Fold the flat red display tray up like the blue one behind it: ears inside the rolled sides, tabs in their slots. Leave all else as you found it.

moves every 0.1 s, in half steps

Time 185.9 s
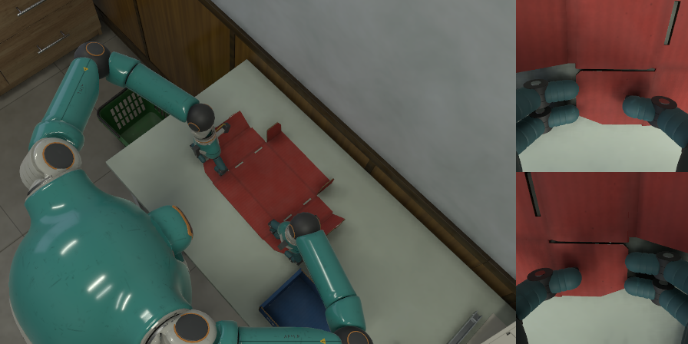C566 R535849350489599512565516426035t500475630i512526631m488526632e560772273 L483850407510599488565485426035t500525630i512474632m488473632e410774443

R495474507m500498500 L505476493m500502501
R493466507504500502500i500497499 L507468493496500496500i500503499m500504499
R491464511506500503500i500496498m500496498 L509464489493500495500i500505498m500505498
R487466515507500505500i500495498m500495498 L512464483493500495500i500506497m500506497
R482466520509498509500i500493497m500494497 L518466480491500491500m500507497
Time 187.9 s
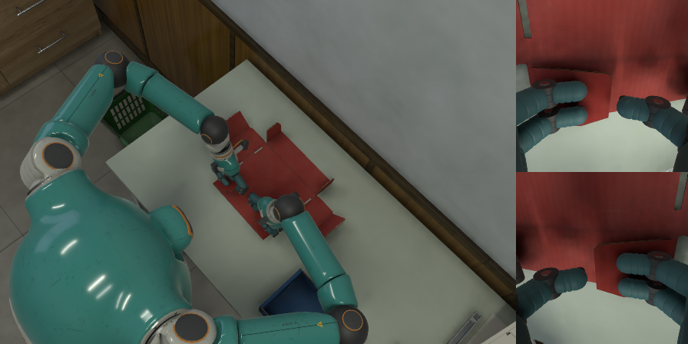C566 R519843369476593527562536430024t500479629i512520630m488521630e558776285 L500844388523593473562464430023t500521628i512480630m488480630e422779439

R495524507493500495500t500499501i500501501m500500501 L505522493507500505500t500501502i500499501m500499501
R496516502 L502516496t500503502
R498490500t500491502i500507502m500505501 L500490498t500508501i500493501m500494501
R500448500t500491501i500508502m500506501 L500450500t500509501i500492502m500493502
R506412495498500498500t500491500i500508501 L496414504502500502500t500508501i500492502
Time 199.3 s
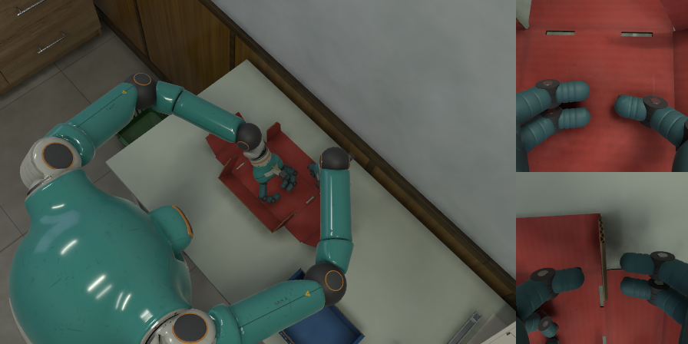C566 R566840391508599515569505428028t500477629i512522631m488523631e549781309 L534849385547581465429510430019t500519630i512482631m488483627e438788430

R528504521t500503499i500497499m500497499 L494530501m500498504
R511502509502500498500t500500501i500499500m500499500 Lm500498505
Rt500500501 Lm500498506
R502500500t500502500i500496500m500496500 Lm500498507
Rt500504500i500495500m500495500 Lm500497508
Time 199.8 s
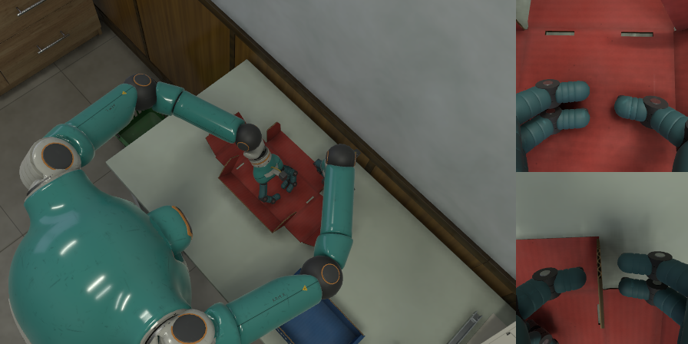C566 R569841393509598516569505428025t500479630i512520631m488521630e548781311 L535849385547581465429510430019t500519629i512482631m488483627e438788430

Ri500495500
Rt500504500i500495500m500495500 Lm500496509
Rt500503500i500495500m500495500 Lm500495509
Rt500503500i500495500m500495500 Lm500495510
Rt500503500i500495500m500495500 Lt500500501m500494510
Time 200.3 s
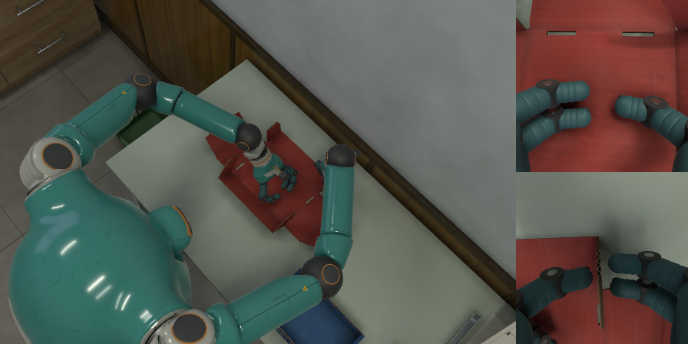C566 R569841393509598516569505428012t500484630i512512631m488513630e548781311 L535849385547581465429511430019t500519629i512482631m488484627e438788430

Rt500504500i500495500m500495500 Lm500493510
Rt500504500i500495500m500495500 Lm500492511
Rt500504500i500495500m500495500 Lm500491511
Rt500504500i500496500m500495500 Lm500490511
Rt500500499i500499500m500499500 Lm500489511
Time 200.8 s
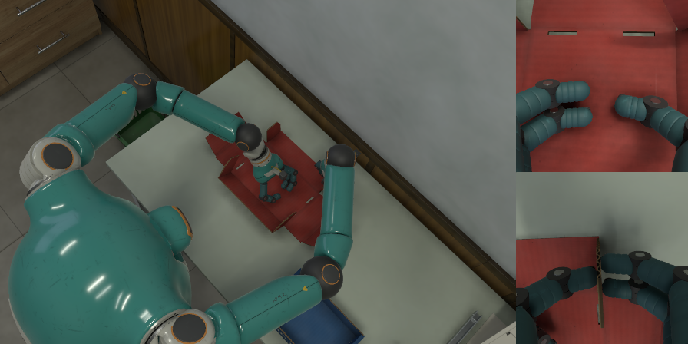C566 R569841393509598516569505428001t500489630i512507631m488507631e548781311 L535849385547581465429511430018t500519630i512482631m488485628e438788430

Rt500503498i500497498m500499499 Lm500488511
Rt500506495i500495496m500496497 Lt500500499m500487511
R500500500t500509494i500493495m500494496 Lm500486512
R493492495
R484486485i500493497m500494497 L494532501m500486512
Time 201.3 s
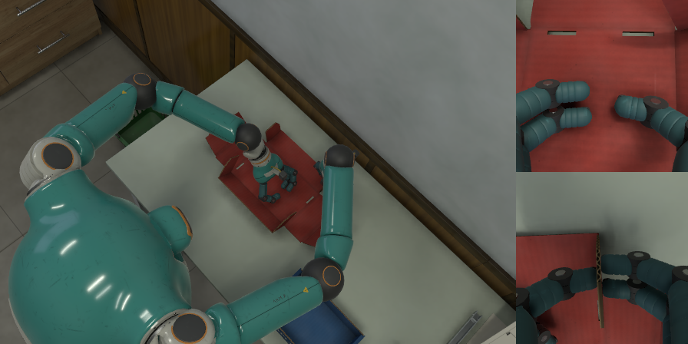C566 R568840392509598516569505428000t500490629i512505630m488506630e549781310 L535849385547581465429511430018t500519629i512482631m488484629e438788430

R480486480t500508496i500493497e516492474 L496532502m500485511
R476490476m500493496 L498532504
R474494477504500496500t500508495 L498532504m500483512
R471500475509500491500 L501532506m500482512
R471506475515500484500 Lm500481512
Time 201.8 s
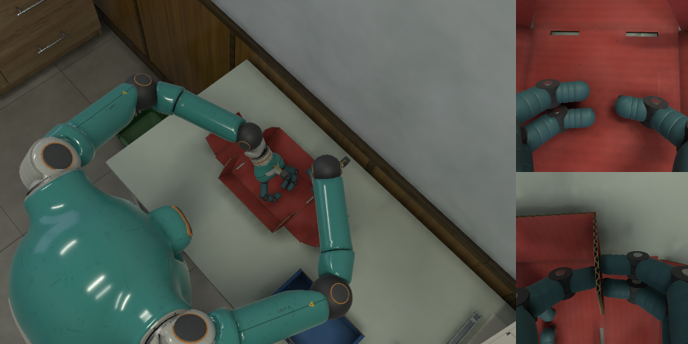C566 R562837386516596521569505428000t500490630i512505630m488506631e553781301 L535849386547581465429511430017t500519629i512482631m488488628e439788430

R474510477520500480500 L499530506m500479512
R474514477520502480500 Lm500477512
R476518478518502482500 Lm500476512
R478520482517500484500 Lm500475512
R480522484517500486500 L496530504m500474512
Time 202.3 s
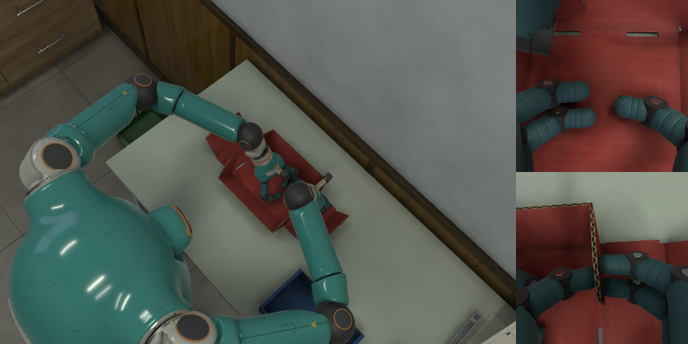C566 R557840382533586538569505428000t500490630i512505630m488506631e554787288 L535849386546581465429510430017t500519629i512482631m488487628e439788430

R480524486513500489500e489540469 L496530502m500473512
R485524487509500491500i500495498m500492494e486544477 L494530503m500472512
R489524493506500495500e486536485 L494530501m500472512
R494526497e489528493 L494530501
Re492518497 Lm500474511e500508496
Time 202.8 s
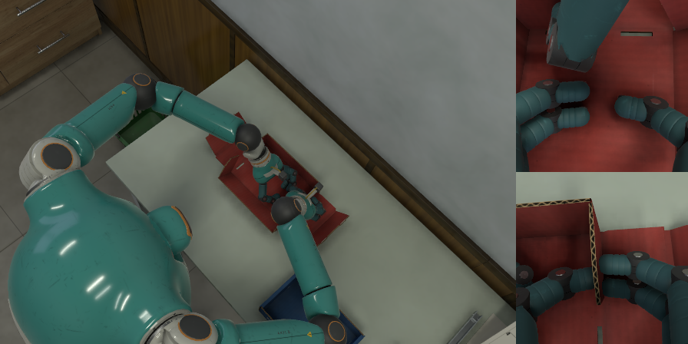C566 R554844380539581544569505428000t500490629i512505630m488506631e552796282 L534849385547581465429511430020t500519629i512482631m488482628e438788430

R500516500 Lm500475511
hold
hold
R500520500t500513492i500491496m500488492 L491502511499500506500t500502500i500497500m500473510
R500524500t500518487i500486493m500484488e492520499 L483472516499500508500t500505500i500495500m500471509
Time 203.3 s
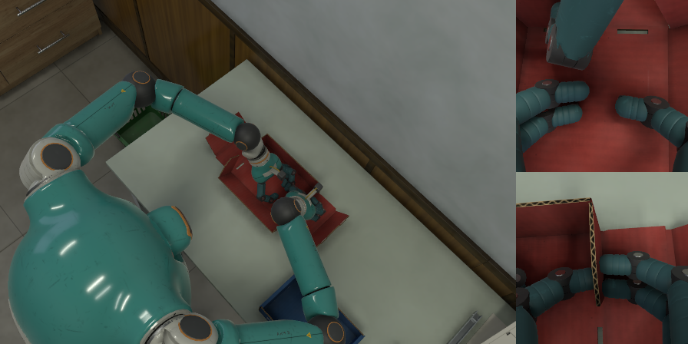C566 R554844380539581544569506428000t500490628i512505630m488506630e551797282 L532847386545583466429510430028t500520629i512481631m488469636e438786431

R500524498i500486492e490520497 L484448520499500506500m500476505
Rt500518487i500484490m500485490 L483430514500502504500t500506500i500494500m500500497
L477436512506500499500i500496500m500515494
L473450509512500495500t500505501i500495500m500516494
L471454507515500492500
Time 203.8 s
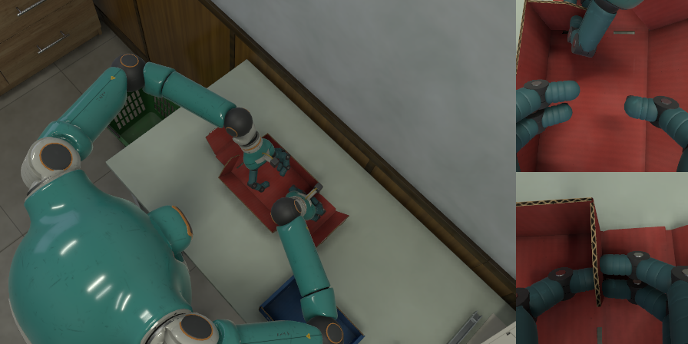C566 R554844380539581544570505428000t500490628i512505630m488506630e550798282 L526831389546584472429515431039t500528629i512474631m488469632e433777436

L473456507515500492500m500505498
L482474506510500497500t500501500
hold
L502504500500500500500
hold
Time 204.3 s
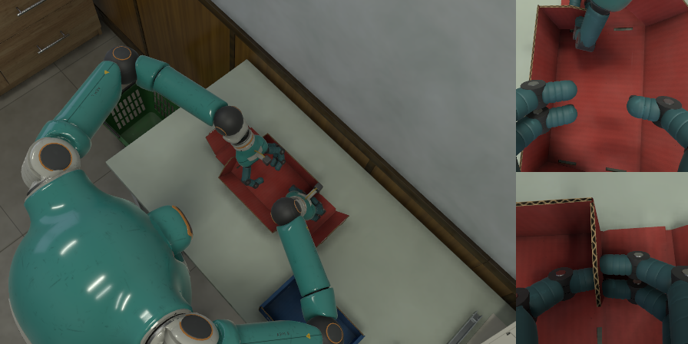C566 R554844380539581544570505428000t500490628i512505630m488506630e550798282 L523826390548585477430521432040t500529630i512472631m488472631e429772439

hold
hold
L502502502
L502502504
L504500504
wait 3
Lt500503502i500496502m500497502
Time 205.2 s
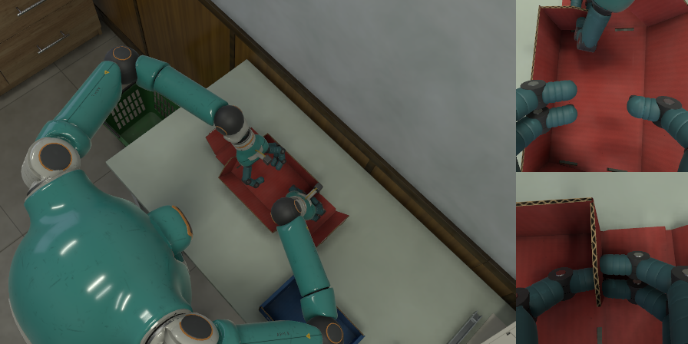C566 R554844380539581544570505428000t500490628i512505630m488506630e550798282 L523826390548585477430521432040t500529630i512472631m488472631e429772439

Lt500520509i500480510m500480510
Lt500546509i500452510m500452510
Lt500562497i500436498m500435498
Lt500553488i500445488m500445488
Lt500532486m500468486
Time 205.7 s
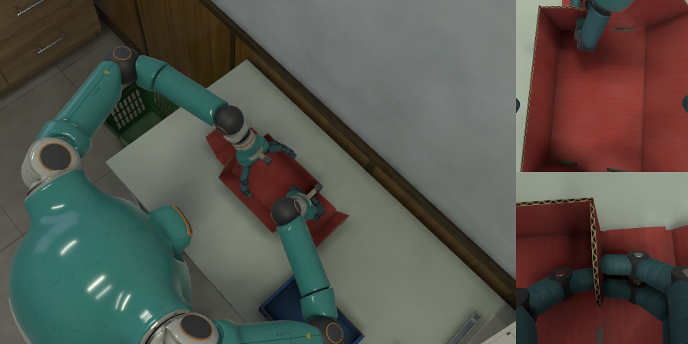C566 R554844380539581544570505428000t500490628i512505630m488506630e550798282 L523826390548585477430521432126t500588634i512411637m488410637e429772439

Lt500514491i500487492
hold
hold
L495512494507500493500
L491524487515500486500e492508503
